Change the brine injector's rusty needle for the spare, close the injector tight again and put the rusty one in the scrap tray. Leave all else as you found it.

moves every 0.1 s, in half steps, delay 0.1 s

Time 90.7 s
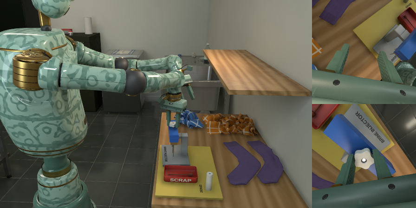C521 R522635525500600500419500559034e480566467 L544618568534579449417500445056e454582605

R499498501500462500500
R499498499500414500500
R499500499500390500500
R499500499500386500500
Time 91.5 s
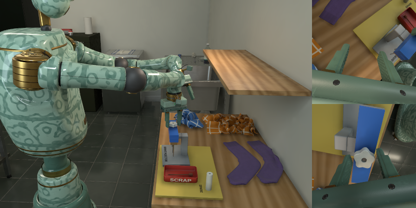C521 R522634525500600500416500446048e481563467 L544619568534579449417500445056e454582605

R500498500500384500500
R500498500500384500500
R497498500500386500500
R499500499500386500500
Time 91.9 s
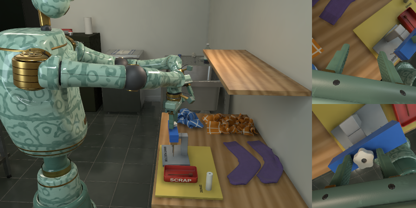C521 R522634525500600500484500401048e481561468 L544619568534579449417500445056e454582605

R500498500500384500500
R500498500500384500500
R497498500500386500500
R497500500501386501500
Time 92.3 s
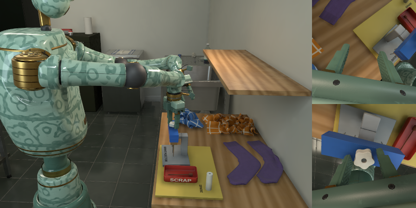C521 R522634525500600500563500422048e481559468 L544618568534579449417500445056e454582605

R500500500500384500500
R500498500500384500500
R499498499500386500500
R499498499501386501500
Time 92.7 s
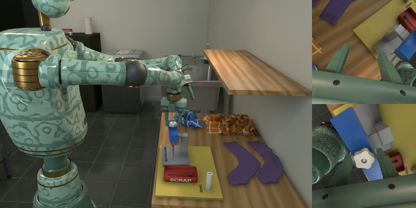C521 R522634525500600500600500495048e481558469 L544619568534579449417500445056e454582605

R500500500500384500500
R500500500500384500500
R497500500500386500500
R499498499500392500500
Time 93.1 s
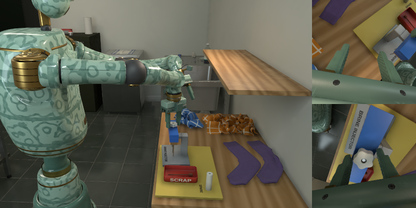C521 R522635525500600500563500578048e481557469 L544619568534579449417500445056e454582605

R499498499500428500500
R500498500500466500460
R500498500500486500460
R500498500500490500460
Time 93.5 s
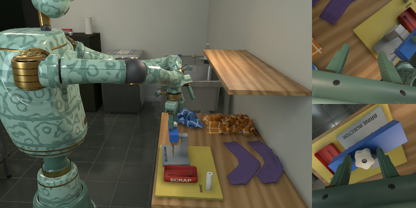C521 R522634525500600500533500594034e481557469 L544618568534579449417500445056e454582605

R499498499500494500490
R499498499500498500490
R499498499499500501490
hold
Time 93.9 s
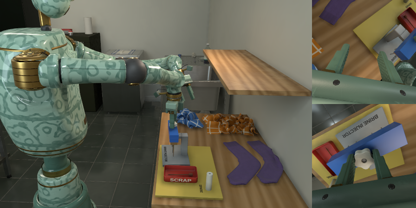C521 R522634525500600500529500596034e481557469 L544618568534579449417500445056e454582605

hold
hold
R499500499500548500500
R499500499500594500500
R499500499499614501500
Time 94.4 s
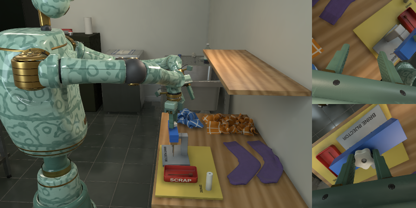C521 R522634525500600500559500581034e481557469 L544618568534579449417500445056e454582605

R499500499499614501500
R499500499500616500500
R499500499500616500500
R499500499499614501500
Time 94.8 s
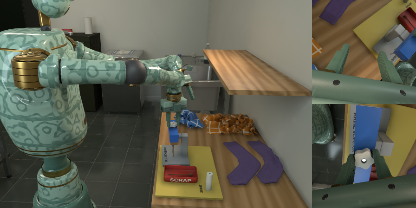C521 R522634525500600500599500511034e481558469 L544619568534579449417500445056e454582605

R499498499500614500500e501512499
R499498499500616500500
R499498499500616500500
R499498499500614500500
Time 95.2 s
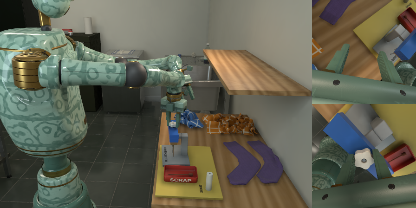C521 R522635525500600500567500426034e481560468 L544619568534579449417500445056e454582605

R499498499500614500500
R497498500500616500500
R497498500500616500500
R497498500500616500500
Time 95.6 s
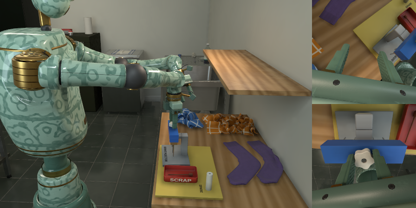C521 R522635525500600500490500401034e481561468 L544619568533579449417500445056e454582605

R497498500500616500500
R497498500500614500500
R497498500500614500500
R499498501500616500500
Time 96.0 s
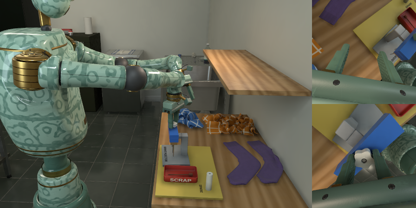C521 R522635525500600500426500433034e481562467 L544619568533579449417500445056e454582604

R499498501500616500500
R499498501500614500500
R499498501500608500500
R499498501500576500500
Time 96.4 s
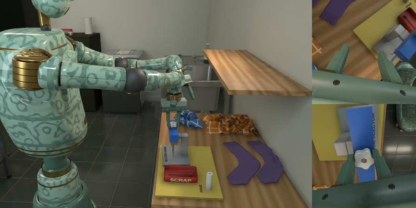C521 R522635525500600500401500514034e481564467 L544618568534579449417500445056e454582604

R499498501500542500500
R499498501500532500500
R499498501500534500500
R499498501500524500500
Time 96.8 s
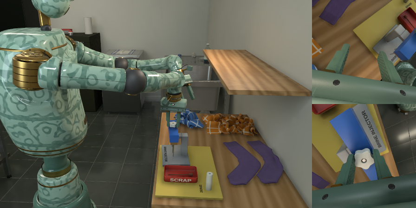C521 R522635525500600501406500533034e481565467 L544618568534579449417500445056e454582605

hold
hold
R499498501500506500521
hold
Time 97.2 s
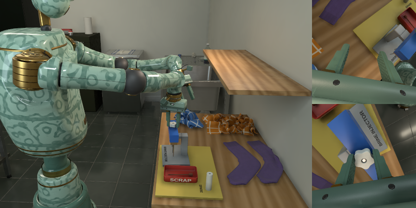C521 R522635525500600501407500538054e481565467 L544618568534579449417500445056e454582605

R500500500499502499500
hold
R499494499
R499468499
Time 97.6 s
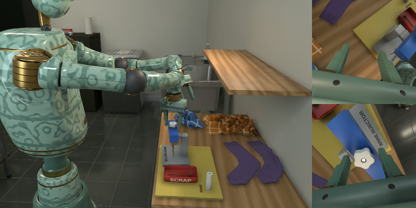C521 R522634525500600500408500538055e481564467 L544619568534579449417500445056e454582605

R496444496501496499500
R487442490503488491500
R479454485504478484500e512478433
R474466480506472480500
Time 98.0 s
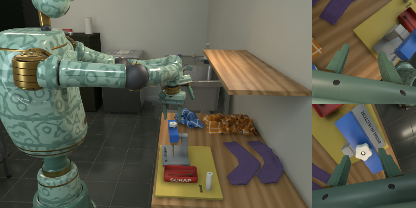C521 R519623523509600503404507528055e483558458 L544618568534579449417500445056e454582605

R472474480507472479500
R472480480506472480500
R470480482506472480500
R472480483506470480500
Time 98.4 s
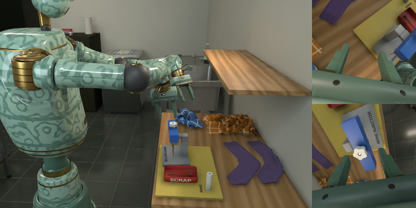C521 R514619519521597509403520511055e484556445 L544619568534579449417500445056e454582605

R473478482506470480500
R473478482506472480500
R472480483507474482500
R474484486506476483500
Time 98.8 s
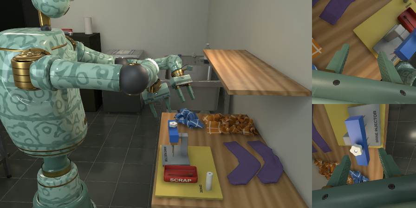C521 R508614515533592521407536490055e483554434 L544618568534579449417500445056e454582605

R480486489504482487500
R489492494501490493500
hold
hold
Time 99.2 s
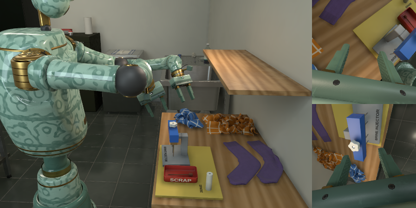C521 R506613514536590524410541485055e482553429 L544618568534579449417500445056e454582605

hold
hold
hold
hold
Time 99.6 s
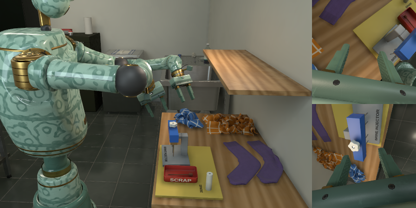C521 R506613514536590524410540485055e482553430 L544618568534579449417500445056e454582605

hold
hold
hold
hold
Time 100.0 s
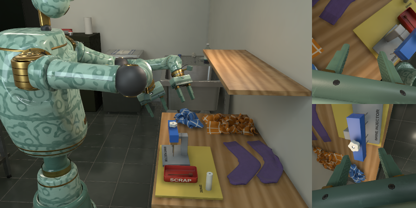C521 R506613514536590524410540485055e482553430 L544618568534579449417500445056e454582605

done
